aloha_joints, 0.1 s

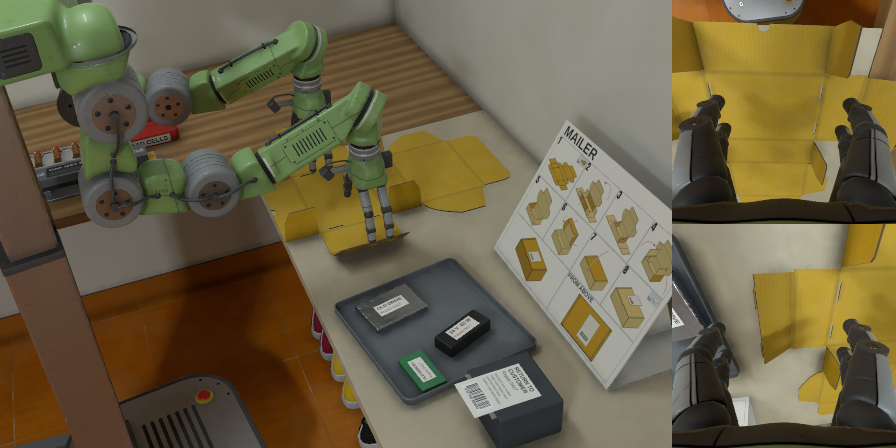R joints 6 -13 78 45 61 -141 -31, 511 -211 108, 1 11 -99, 12 99 11, 126, tips 18 -74 147, 18 74 147, -18 74 147, -18 -74 147. L joints -18 -1 69 43 65 -153 -15, 507 60 119, -7 1 -100, 13 99 0, 126, tips 19 74 147, 18 -74 147, -18 -74 147, -18 74 147. Torso joints 707. Base. Camera -62 -1528 1134, 29 75 -59, 90 -42 -10
[-0.309, -0.023, 1.206, 0.755, 1.133, -2.672, -0.262, 1.00, 0.019, 0.074, 0.147, 0.018, -0.074, 0.147, -0.018, -0.074, 0.147, -0.018, 0.074, 0.147, 0.096, -0.233, 1.364, 0.784, 1.072, -2.461, -0.549, 1.00, 0.018, -0.074, 0.147, 0.018, 0.074, 0.147, -0.018, 0.074, 0.147, -0.018, -0.074, 0.147, 0.707, 0.000, 0.000, 0.000]

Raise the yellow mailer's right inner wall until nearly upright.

[-0.309, -0.029, 1.172, 0.784, 1.111, -2.646, -0.283, 1.00, 0.019, 0.068, 0.147, 0.018, -0.068, 0.147, -0.018, -0.068, 0.147, -0.018, 0.068, 0.147, 0.101, -0.232, 1.357, 0.787, 1.069, -2.458, -0.558, 0.98, 0.018, -0.065, 0.147, 0.018, 0.068, 0.147, -0.018, 0.068, 0.147, -0.018, -0.068, 0.147, 0.707, 0.000, 0.000, 0.000]
